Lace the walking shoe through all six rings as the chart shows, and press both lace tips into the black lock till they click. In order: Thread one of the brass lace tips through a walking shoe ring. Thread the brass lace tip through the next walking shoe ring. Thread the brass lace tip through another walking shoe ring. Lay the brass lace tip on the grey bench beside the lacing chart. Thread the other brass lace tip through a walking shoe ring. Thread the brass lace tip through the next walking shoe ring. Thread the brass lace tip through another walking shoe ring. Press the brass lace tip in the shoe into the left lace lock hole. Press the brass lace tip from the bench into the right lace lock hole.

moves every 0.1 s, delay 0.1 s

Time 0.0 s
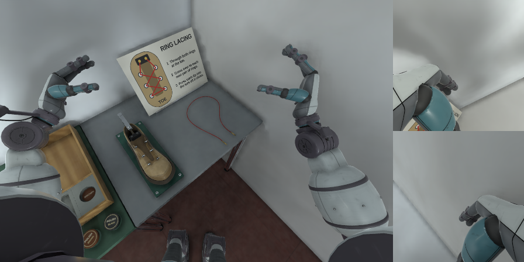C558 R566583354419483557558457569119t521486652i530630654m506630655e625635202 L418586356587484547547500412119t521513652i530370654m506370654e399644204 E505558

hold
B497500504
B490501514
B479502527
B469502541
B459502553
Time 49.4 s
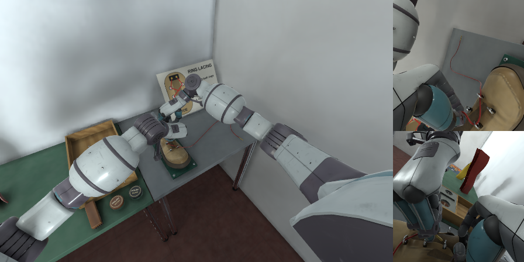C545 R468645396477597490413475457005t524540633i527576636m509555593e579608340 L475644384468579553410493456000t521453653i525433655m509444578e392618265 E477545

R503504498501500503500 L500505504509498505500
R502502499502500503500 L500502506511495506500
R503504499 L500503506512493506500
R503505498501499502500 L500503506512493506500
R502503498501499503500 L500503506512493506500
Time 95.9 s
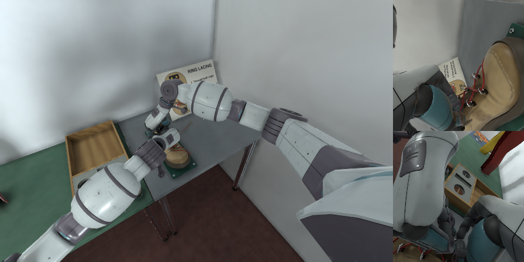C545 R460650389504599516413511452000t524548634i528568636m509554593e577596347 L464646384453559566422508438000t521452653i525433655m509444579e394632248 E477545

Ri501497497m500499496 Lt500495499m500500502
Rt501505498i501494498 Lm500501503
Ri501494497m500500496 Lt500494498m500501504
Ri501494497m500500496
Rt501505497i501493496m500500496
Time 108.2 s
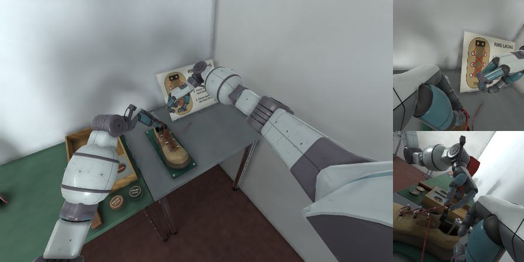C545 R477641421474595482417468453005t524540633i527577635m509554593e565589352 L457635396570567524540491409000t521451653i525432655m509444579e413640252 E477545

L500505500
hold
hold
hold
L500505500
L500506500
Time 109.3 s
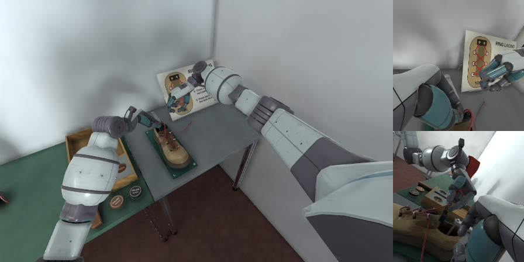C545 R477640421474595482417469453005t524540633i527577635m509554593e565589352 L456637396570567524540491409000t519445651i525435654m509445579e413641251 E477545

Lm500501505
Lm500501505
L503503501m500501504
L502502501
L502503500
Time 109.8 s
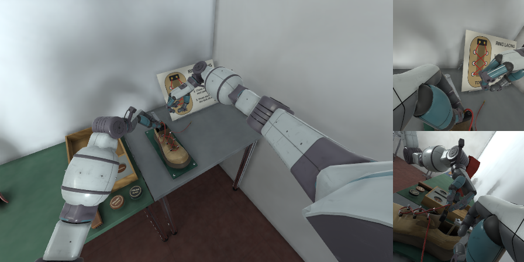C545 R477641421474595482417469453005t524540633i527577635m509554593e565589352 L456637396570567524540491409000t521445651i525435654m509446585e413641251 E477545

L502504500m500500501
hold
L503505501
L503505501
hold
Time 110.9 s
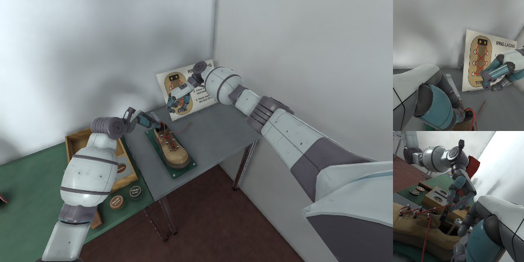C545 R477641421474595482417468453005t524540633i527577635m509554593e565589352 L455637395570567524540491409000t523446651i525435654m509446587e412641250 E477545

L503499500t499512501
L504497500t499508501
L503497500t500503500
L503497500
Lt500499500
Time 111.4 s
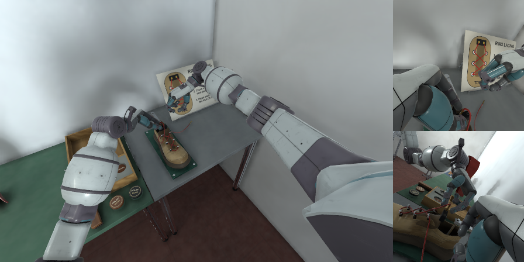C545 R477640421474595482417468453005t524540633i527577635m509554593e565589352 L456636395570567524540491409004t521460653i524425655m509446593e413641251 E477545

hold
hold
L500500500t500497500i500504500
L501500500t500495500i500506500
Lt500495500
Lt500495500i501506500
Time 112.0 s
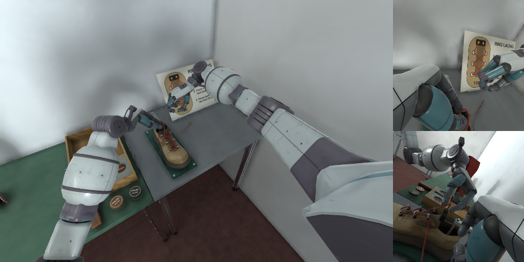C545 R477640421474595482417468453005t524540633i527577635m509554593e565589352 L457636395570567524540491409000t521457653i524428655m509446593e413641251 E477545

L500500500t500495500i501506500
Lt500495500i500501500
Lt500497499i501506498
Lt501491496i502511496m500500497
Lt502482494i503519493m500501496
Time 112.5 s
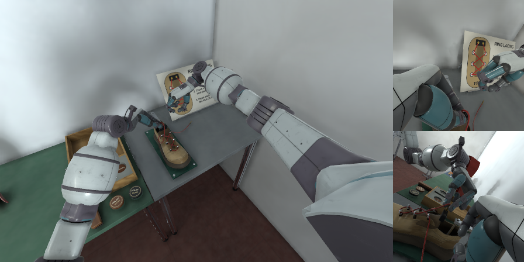C545 R477641421474595482417468453005t524540633i527577635m509554593e565589352 L457635395570567524540491409000t521453654i525433656m509446593e413641251 E477545

Lt502480494i503519493
Lm500500496
Lt504474491i504522491m500500496
L500500501t504473490i504524490m500500496
Lt504473490m500500496
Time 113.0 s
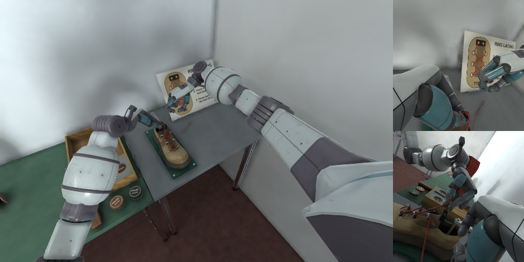C545 R477641421474595482417468453005t524540633i527577635m509554593e565589352 L457635395570567524540491409000t520454654i525436655m509446587e413641251 E477545

L500502501m500500496
L500503500
L500504500m500499497
L501504500
Lt509483494m500499498
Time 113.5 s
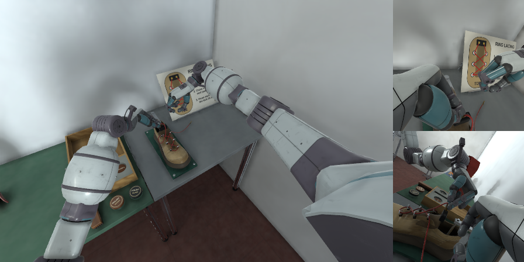C545 R477641421474595482417468453005t524540633i527577635m509554593e565589352 L456636396570567524540491409000t515444651i527442653m509446581e413641252 E477545

Lt509482494i502519491m500499498
Lt509486496i501515493
Lt509490497i501511495m500499500
L502504500t509495499i500507497m500500502
L501503501t508495499m500501504
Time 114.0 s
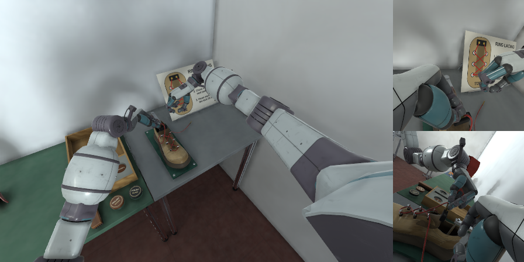C545 R477641421474595482417468453005t524540633i527577635m509554593e565589352 L456636396570567524540491409000t514444651i529441654m509444579e413641252 E477545

L500504501t508494499m500501504
L500505501t508496500i499506498
L501506501t508497500i499504498m500500503
L501507500m500500503
Lt509497500m500500503
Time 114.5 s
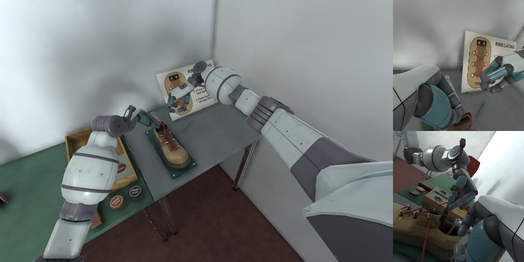C545 R477641421474595482417468453005t524540633i527577635m509554593e565589352 L456636397570567524540491409000t513445651i526440654m509445584e413640252 E477545

L502507501t509499500i500500501m500500502
Lt509498500i500501500m500500502
Lt509497500
Lt508503502i499496501m500500502
Lt508504502i500495502m500500503
L502506501m500500504
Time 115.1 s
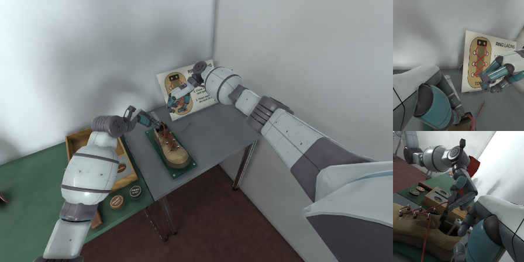C545 R477641421474595482417469453005t524540633i527577635m509554593e565589353 L456636396570567524540491409000t513445651i526440654m509445588e413641252 E477545

L501506500t507504502i500495502
L501506499t507491497i502508497m500500499
Lt507491496i503509496m500500496
L501506500t505505501i500493502
L501507501t505504501i499492503m500501500
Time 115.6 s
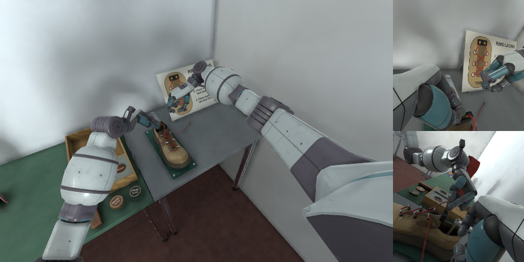C545 R477641421474595482417468453005t524540633i527577635m509554593e565589352 L455637396570567524540491409000t514445651i529442653m509445590e412641251 E477545

Lt504504501m500500502
L502507500t504499500i501499500
Lt504489496i503513495m500500498
Lt503486494i503517493m500500496
Lt503485494
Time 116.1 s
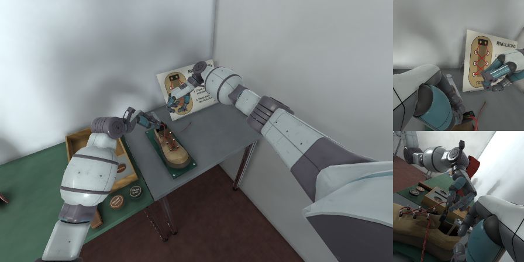C545 R477640421474595482417469453005t524540633i527577635m509554593e565589352 L455637396570567524540491409000t517447650i530437655m509446589e412641251 E477545

L502504502t502487494i498510495m500500497
L500501501t502501500i498499500m500500501
L499498499t501517504i495482505m500501504
L497496498t500526505i494473506m500502505
L496494497501500501500t500524505i495475505m500500506
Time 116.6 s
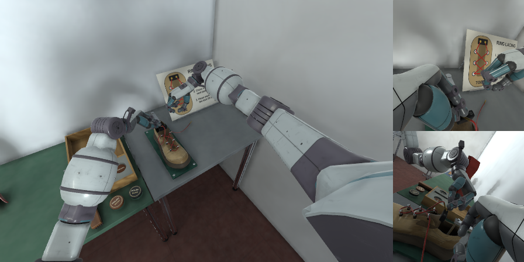C545 R477641421474595482417468453005t524540633i527577635m509554593e565589352 L455637395570567524540491409000t517441647i532444652m509446587e412641250 E477545

L498495496503501503500t501514502i497487501
L500497495506501505500t502504501i498497500
L501499496507501506500i498500499
L502499496508500506500t502499501
L504497496510501508500i498501499
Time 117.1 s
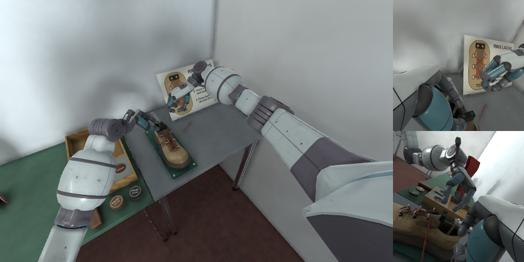C545 R477640421474595482417468453005t524540633i527577635m509554593e565589352 L454635394566570528539500408010t519464652i526420656m509446593e411642248 E477545

L505499495512501509500t501498501
L505498495513501510500i499501500
L505499495514501510500t501499500
L506499495514501510500
L505499495513501509500t501499500i499501499
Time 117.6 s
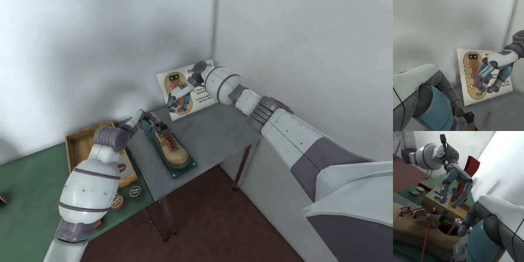C545 R477640421474595482417468453005t524540633i527577635m509554593e565589352 L455634392554572543536526410008t520462653i524421655m509446593e412645240 E477545

L503500497508501506500
hold
hold
hold
L500500500
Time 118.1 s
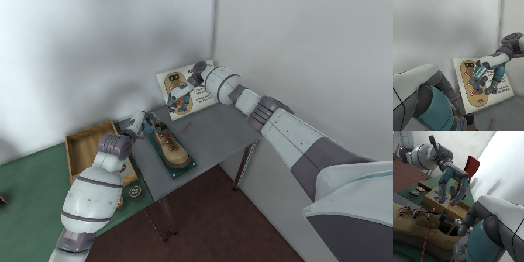C545 R477640421474595482417468453005t524540633i527577635m509554593e565589352 L456634391548571551532540414006t521461653i524423654m509446593e412647236 E477545

hold
hold
hold
hold
hold
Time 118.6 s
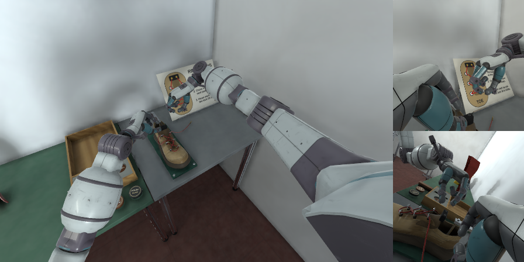C545 R477641421474595482417468453005t524540633i527577635m509554593e565589352 L456633391548571551532540414006t521461653i523423654m509446593e412647236 E477545

hold
hold
hold
hold
R500500499 L500500499500500502500
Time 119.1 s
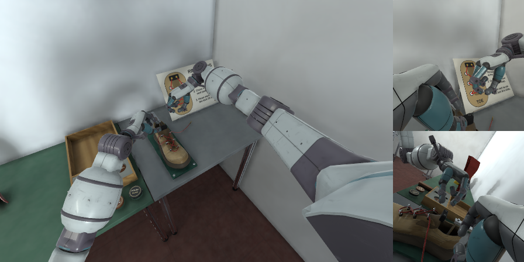C545 R477641421474595482417468453005t524540633i527577635m509554593e565589352 L456633391548571551532540414006t521461653i523423654m509446593e412647236 E477545

R501498495 L506500494500504511500
R502496490501500500500 L513499488500508521500
R503494488502500500500e523502496 L517498485500510526500
R503494487502501500500e523501496 L517499484499511527500
R503495487502501499500e521503495 L517500484499511526500
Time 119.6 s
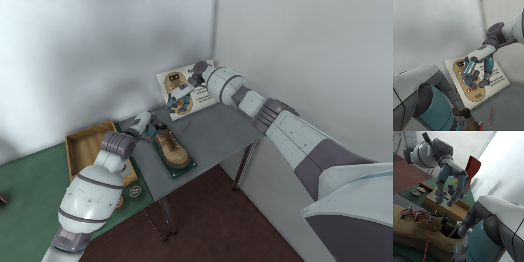C545 R478639418474595484417470453005t524540633i527577635m509554593e571590351 L460633387533581548513546412006t521461653i523423654m509446593e407644237 E477545

R502496487502500499500e519504494 L516500485499511526500
R502498485502500500500 L517502484499511527500
R500497484503500500500 L517501485499511527500
R500500480503500499500 L518502484499511526500e487482518
R498502477503501499500 L518503484499511526500
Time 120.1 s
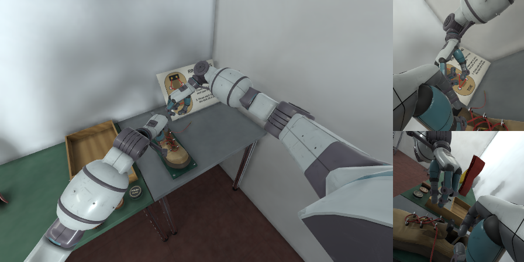C545 R479637410476596489416473452005t524540633i527577635m509554593e581592348 L468634378499590544474542413006t521461653i523423654m509446593e398636244 E477545

R496505474504501499500 L517504484499511527500
R494508471505501499500 L517505483498510527500
R494509470506501499500 L517506483498510526500
R494509469505501499500 L516506484499510525500
R493509470505500499500e517503492 L515505486499509522500
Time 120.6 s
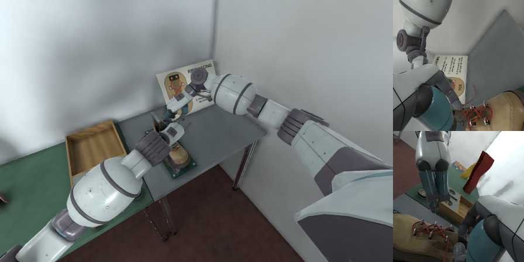C545 R476640397478598498415480452005t524540633i527577635m509554593e592595343 L475637370465581546443520421006t521461653i523423654m509446593e395629253 E477545

R493510473504500499500 L512504489499507519500
R494510478504500500500 L508503493499505513500
R494512482503501500500 L505503495499503507500
R494511485502501500500 L502501498499501503500
R494510487502500499500
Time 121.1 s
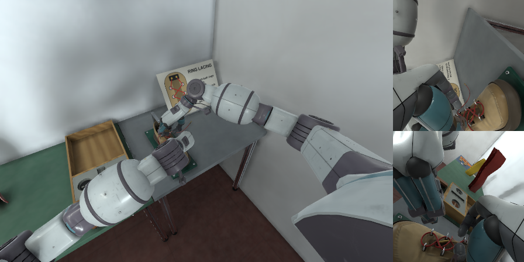C545 R473645384480598506414486451005t524540633i527577635m509554593e598597339 L480638365448569551430501428006t521461653i523423654m509446593e396626259 E477545

R496507491
hold
hold
hold
hold
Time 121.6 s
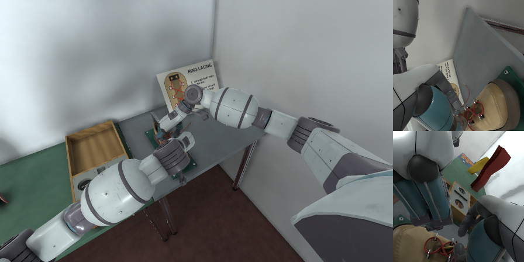C545 R471648381481598508414487451005t524540633i527577635m509554593e599599339 L480638365448568551430500428006t521461653i523423654m509446593e396626260 E477545

hold
hold
R500499500
hold
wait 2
R506496505494505501500 L496499497502495490500t500499500e497505488
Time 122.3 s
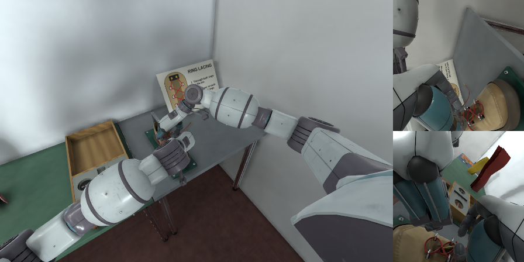C545 R471648381481598507414487451005t524540633i527577635m509554593e599599339 L480638365448568551431500428006t521461653i523423654m509446593e396626260 E477545

R511493510487509501500 L491497495503490480500
R515491513484511501500 L488497494504487475500t501493498i501506498m500500498
R514491512483511501500 L489497494505487475500t500499500i500501500m499500500
R514491512483512501500 L489498494505487475500t500496499i500502500m500500499
R513492512484512501500 L488498495505487475500t501492498i501507498m500500497
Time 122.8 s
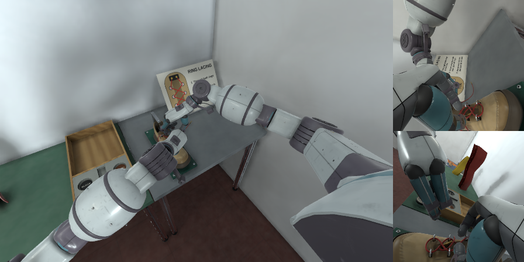C545 R477644385479597487407476471005t524540633i527577635m509554593e601598338 L476637362467582547450527418001t521458652i524425654m508446592e396633248 E477545

R513495511483512501500 L486501497504486476500t500502501i500498501m500500501
R512496511482512501500e505500498 L485504500504486476500t500502501i500498501m500500501e510519466
R511498510482512501500e505500498 L484506503505486475500t500498500i500502500m500500499e512519466
R510500509482513501500 L483508506505487475500t500503501i500499501m500500501
R509503507480513501500 L481511508505487476500
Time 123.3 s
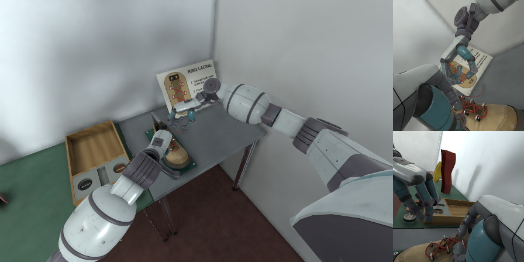C545 R483641390472589463405470500005t524540633i527577635m509554593e603598337 L470639362495588548489547413000t522455652i524428654m509446591e400643230 E477545

R508503507480514502500 L480512511505486476500
R507504507480514502500 L480514512505486476500
R508505506480514501500 L480515512505486476500t500501500
R508505506480514501500 L481515512505487476500
R508505505480514501500e510504491 L482515512504487478500e533514484
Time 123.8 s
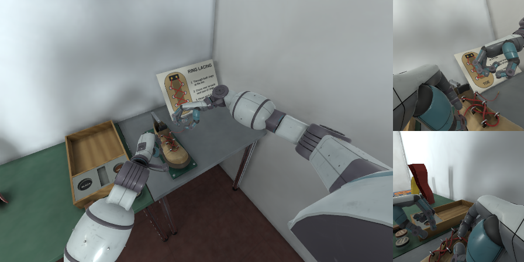C545 R487642392458570443410475535005t524540633i527577635m509554593e605602333 L460645368520580556532549419003t521459653i524424655m509446593e413652216 E477545

R508505505480514502500e511504491 L486515512504489482500e530511490
R508505505480514502500 L490513512503492486500e528509495
R508506505480514501500 L495514512502495491500e523507500
R508504505480515501500 L498513513501497496500e517504505
R508505504480515501500 L501513513e512502508
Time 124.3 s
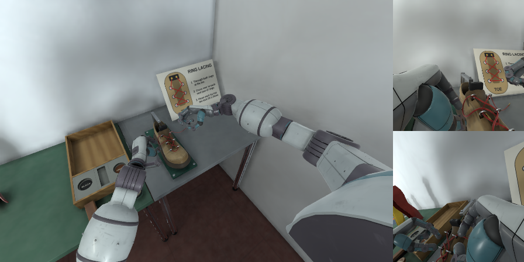C545 R490643395441546434423491563005t524540633i527577635m509554593e611604329 L455651375533570563555541427004t521460653i524424655m509446593e426657212 E477545

R507506503481513502500 L502511512e509501508
R504503502488508501500 L502507508e506501505
Le503501502
R500500500500501500500
hold
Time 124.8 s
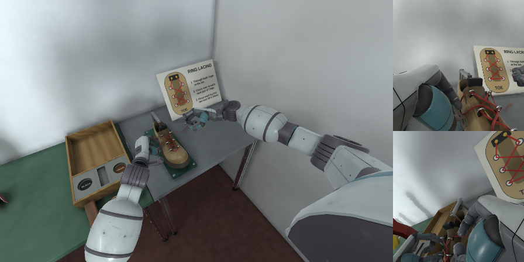C545 R492644396430531436434505575005t524540633i527577635m509554593e615605324 L455655379532570564555541427004t521460653i524424655m509446593e430658215 E477545

hold
hold
L502502501e497499501
L503502502500499500500e495498503
L503502503e494498504
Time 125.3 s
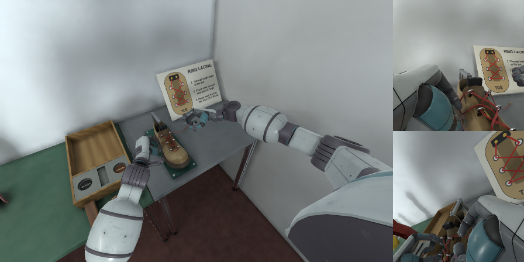C545 R492644396430531436434505575005t524540633i527577635m509554593e616606324 L456656379532570564555541427004t521460653i524424655m509446593e430658215 E477545

L504502503e495498504
R500500500 L500500500e501500499
hold
Lt501501500
hold
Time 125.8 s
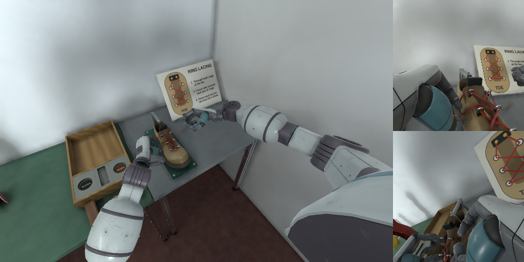C545 R492644396430531436434505575005t524540633i527577635m509554593e616606324 L456656380532570564556541428003t521459653i524424655m509446593e429658216 E477545

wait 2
L501499501496500505500t501501500
L502499502491501511500
L502498503488501513500
L502499503488501513500
L502499503491501510500
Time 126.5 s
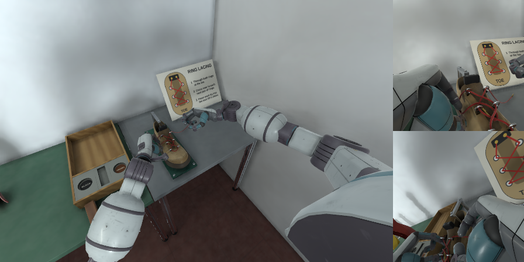C545 R492644396430531436434505575005t524540633i527577635m509554593e616606325 L456656380523579556550540423004t522460653i524424655m509446593e426656222 E477545

L503499503495501506500
L503500502497500504500
L504500502497500503500
L503501501498500502500
L501501501
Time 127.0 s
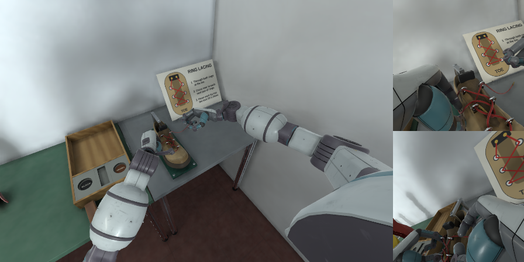C545 R492644396430531436434505575005t524540633i527577635m509554593e616606325 L457656381513587548545537419004t521460653i524424655m509446593e425654229 E477545

hold
hold
L501501501t501500501i500503500
Lt501496501i500506500
Li500507500
L501501501t502494500i501507500
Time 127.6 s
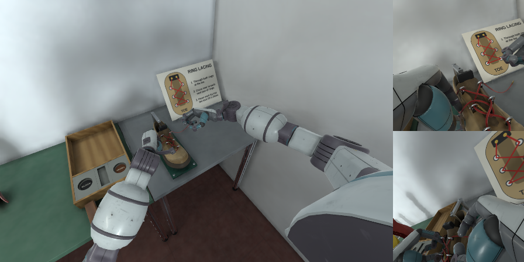C545 R492644396430531436434505575005t524540633i527577635m509554593e616606325 L458656381513587547545537419001t520458654i524428656m509446593e425654229 E477545

Lt502493499i501507499
Lt501493499i501508498
Li501508498
Lt501496500
Lt501495500
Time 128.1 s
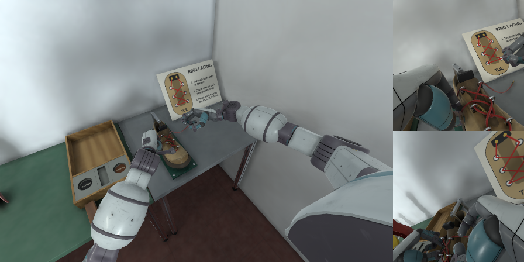C545 R492644396430531436434505575005t524540633i527577635m509554593e616606325 L458657381513587547545537419000t520452653i525433656m509446593e425654229 E477545

Lt501498500i501504499
Lt501494498i501509497m500500499
Lt502490497i502513496m500500496
L501500501t502488496i503515495
L498497498m500500496
L495492495m500500496e490498499
L495487494m500500496
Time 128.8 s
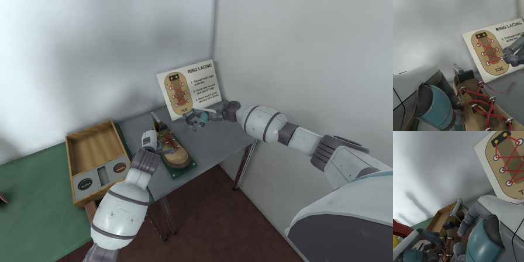C545 R492644396430531436434505575005t524540633i527577635m509554593e616606324 L457656381513587547545537419000t521451654i525434656m509446589e425654229 E477545

L496483494499500500500t501492498i501511497m500500496
L499478494t500494498i500508497m500500496
L501476495
L502475495m500499499
L502476496i501507498
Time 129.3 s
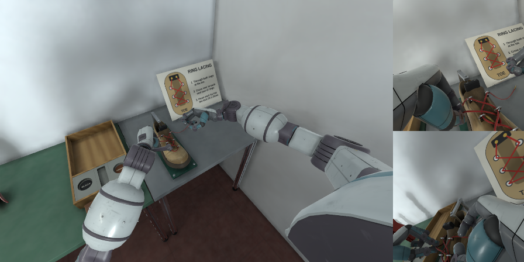C545 R492644396430531436434505575005t524540633i527577635m509554593e616605324 L456646377513588547545537419000t521453654i525436655m509446583e422653230 E477545

L501485497t501491498
L501494499m500500501
hold
hold
hold
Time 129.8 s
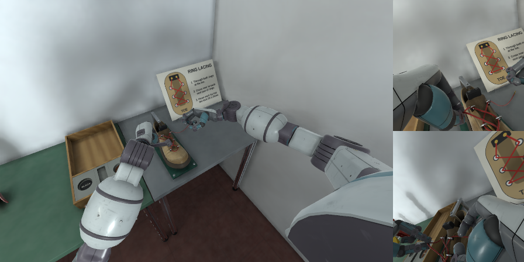C545 R492644396430531436434505575005t524540633i527577635m509554593e616606324 L457640376513588546545537419000t521452654i525435655m509445583e422652232 E477545

hold
hold
hold
hold
L504493502e498497506
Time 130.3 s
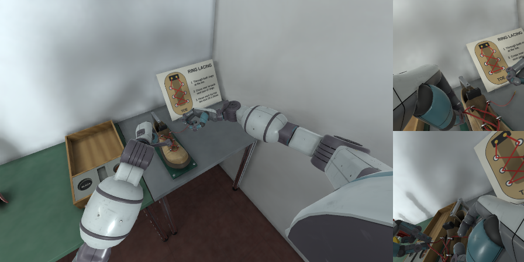C545 R492644396430531436434505575005t524540633i527577635m509554593e616606324 L457640376513588546545537419000t521452654i525435655m509445584e422652232 E477545

L509486505500501501500e499495513
L511482507e494491518
L511485506e487489519
L508485506e490490518
L508485506500500500500e499494515
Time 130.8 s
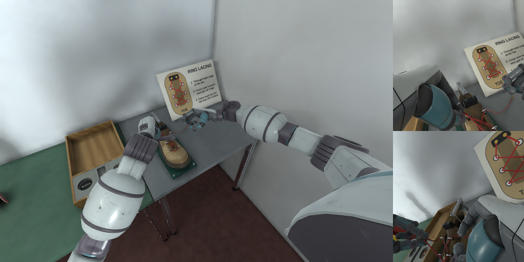C545 R492644396430531436434505575005t524540633i527577635m509554593e615606324 L460634379512588547544537418000t521452654i525435655m509445584e419649238 E477545

L508486506e502495514
L507486506e493491516
L506488505e485487517
L504488506e488489515
L503492504e496494509
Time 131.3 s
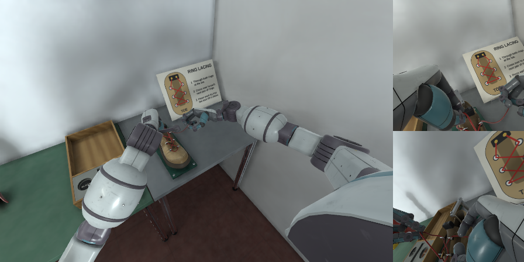C545 R492644396430531436434505575005t524540633i527577635m509554593e615606324 L464626382512588547544537418000t521452654i525435655m509445584e416644247 E477545

hold
hold
hold
hold
hold
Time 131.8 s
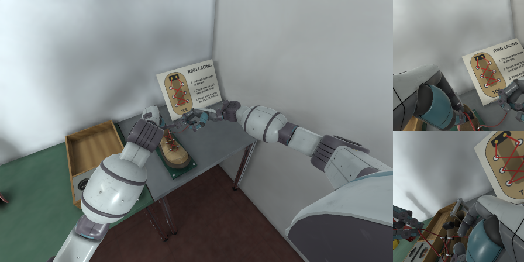C545 R492644396430531436434505575005t524540633i527577635m509554593e616606324 L465624383512588546544537418000t521452654i525435655m509445584e415643249 E477545

hold
hold
hold
L504497502
L508495504
